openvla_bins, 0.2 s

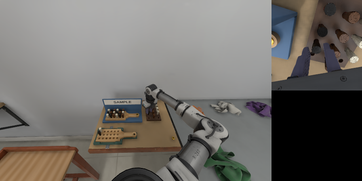R 110 172 753, 1 80 60, 86 -32 41, 28. Base. Camera 651, 0 -80 -60

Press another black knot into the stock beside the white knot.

128 131 131 128 128 128 65 128 128 128
